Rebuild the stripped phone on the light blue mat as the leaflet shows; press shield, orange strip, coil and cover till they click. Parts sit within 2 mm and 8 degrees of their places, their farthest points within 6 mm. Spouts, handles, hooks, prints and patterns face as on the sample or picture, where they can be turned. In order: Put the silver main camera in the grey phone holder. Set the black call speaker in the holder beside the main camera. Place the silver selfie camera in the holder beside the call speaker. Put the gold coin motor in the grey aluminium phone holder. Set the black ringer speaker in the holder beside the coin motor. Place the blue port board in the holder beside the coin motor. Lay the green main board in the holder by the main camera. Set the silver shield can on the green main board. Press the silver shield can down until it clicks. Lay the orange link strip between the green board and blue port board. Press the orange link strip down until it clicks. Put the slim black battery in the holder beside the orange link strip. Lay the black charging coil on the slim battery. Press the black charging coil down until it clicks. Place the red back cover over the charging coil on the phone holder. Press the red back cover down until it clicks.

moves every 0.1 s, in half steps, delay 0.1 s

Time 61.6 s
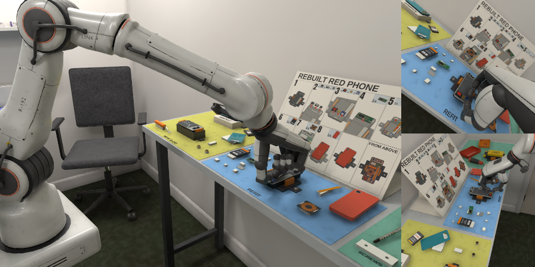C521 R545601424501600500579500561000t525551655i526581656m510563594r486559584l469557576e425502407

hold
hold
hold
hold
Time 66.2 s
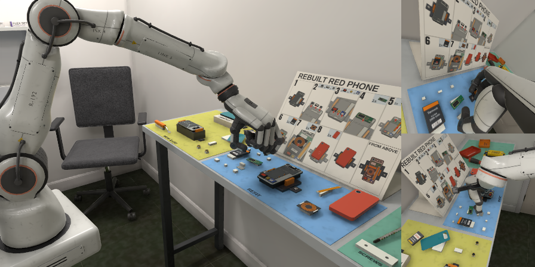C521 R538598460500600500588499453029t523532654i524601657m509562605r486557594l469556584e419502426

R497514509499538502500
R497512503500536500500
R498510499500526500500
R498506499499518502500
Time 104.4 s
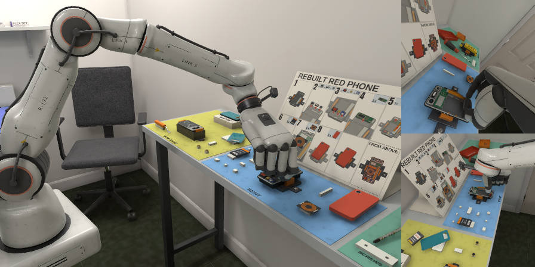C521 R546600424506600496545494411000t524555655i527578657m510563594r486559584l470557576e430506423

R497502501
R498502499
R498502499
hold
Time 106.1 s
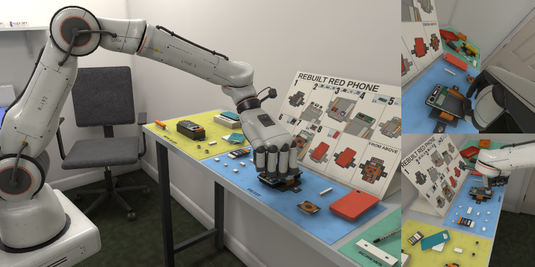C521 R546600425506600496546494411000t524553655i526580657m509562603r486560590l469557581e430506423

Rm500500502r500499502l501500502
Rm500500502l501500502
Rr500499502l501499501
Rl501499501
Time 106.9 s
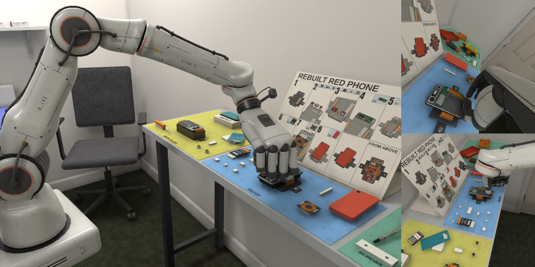C521 R546600425506600496546494411000t524553655i526581657m508562605r486558593l470555584e430506423

hold
R498494499
R498492499t500499499i500501499
R500490500500492500500t500493499i499507499m501500500
R502490501500484500500t500492500i498508500
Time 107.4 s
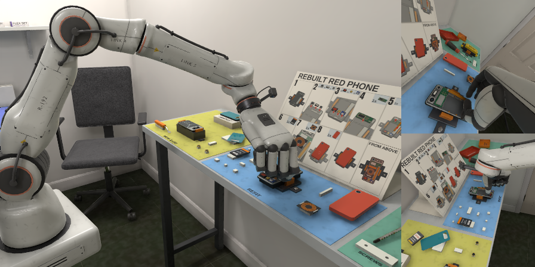C521 R546600425506600496547494412000t524552655i527581657m508562606r486557594l470555584e429505423

R504492501501476503500
R508496503501466503500i499502500
R513496504501462503500
R515496507499460502500
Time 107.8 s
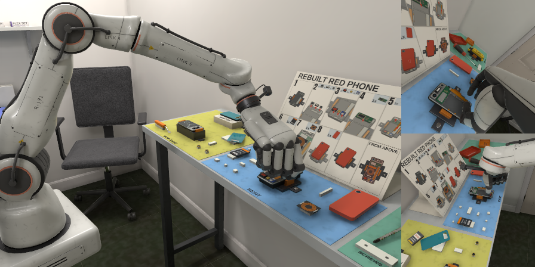C521 R548599425505600497564495424010t524545655i525588657m509562606r486557594l470555584e426504421

R516496508500460500500
R518494508502462501500
R518496508502462501500
R518498508502460501500
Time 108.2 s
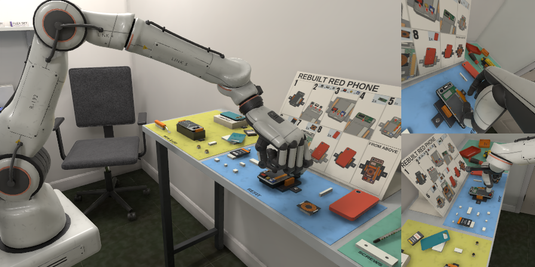C521 R552598428503600498584496446010t524544655i525588657m509562606r486557594l470555584e424503418

R513498506502462501500
R511496506502462501500
R509496503502460501500
R509498503502460501500
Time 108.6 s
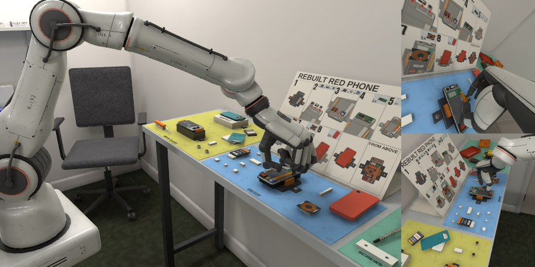C521 R555598429502600498596498473010t524544655i525588657m509562606r486557594l470555584e424502416

R508498503502462501500
R506498502504462501500
R504498501503462503500
R504500501501462503500
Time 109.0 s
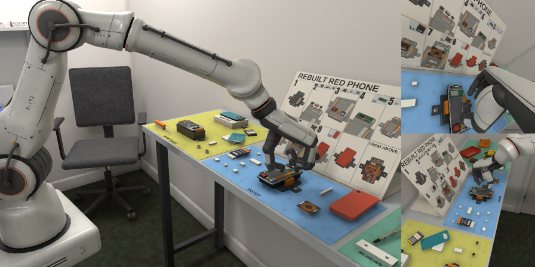C521 R557598430500600499600500506010t524544655i525588657m509562606r486557594l470555584e426503413

R504500501502460501500
R502500501504462501500
R500500500504470501500
R497502501503480503500
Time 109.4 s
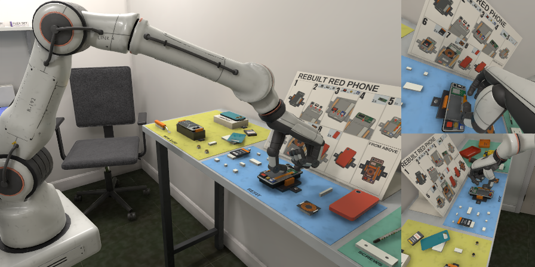C521 R558598430499600499595501530010t524544655i525588657m509562606r486557594l470555584e430505411

R497500501502488501500
R498500499502494501500
hold
R498500499500500500500
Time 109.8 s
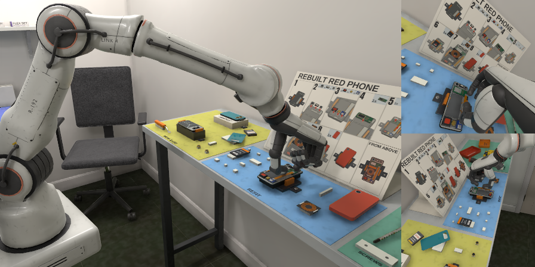C521 R558599430499600500592502538010t524544655i525588657m509562606r486557594l470555584e431506410

hold
hold
hold
R496498501
R496502501
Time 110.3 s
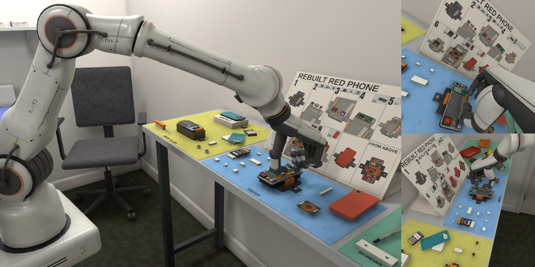C521 R558599430499600499592502538010t524544655i525588657m509562606r486557594l470555584e431505411

R497504501
R498504499
R498504499
R498504499
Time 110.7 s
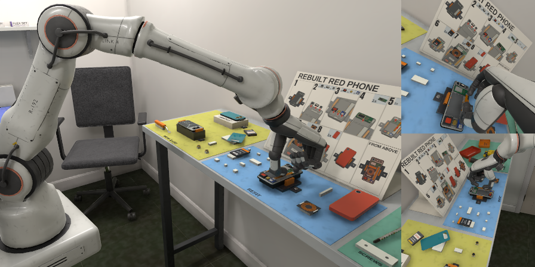C521 R558600430499600499592501538009t524544655i525588656m509562606r486557594l470555584e431506411

R496506499501500498500
R496510499
R496512499501500498500
R496514499501500496500
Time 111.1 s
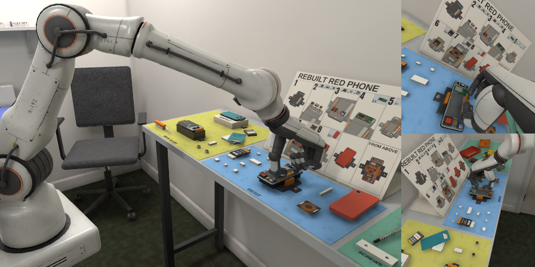C521 R558601430500600500593500538009t524544655i525588655m509562606r486557594l470555584e431505410

Ri499501502
hold
hold
R496510499t500501501i499502503
R496506499
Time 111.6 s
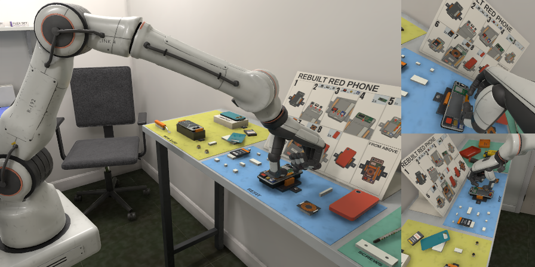C521 R558601430502600501592498538009t524545655i525588656m509562605r486557594l470555584e430505410

R496500499
R496494499
R498490499i499502502
R497488501t500497500i499504501
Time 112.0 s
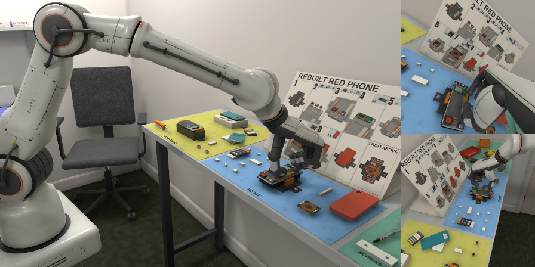C521 R558600430501600501592498538009t524545655i524589658m509562605r486557594l470555584e430505410

R496488505500506500500t500492500i499507499
R492486510500516500500i500506498
R485488520499526502500
R479492531499532502500
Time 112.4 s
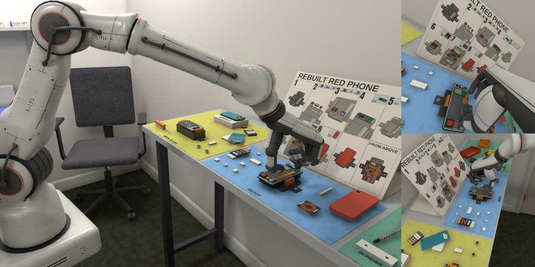C521 R556597433501600501596499527020t524538655i524596657m509562605r486557594l470555584e427503412

R473494542498534499500
R469496549498532499500
R465496554498532499500
R465498556497534501500
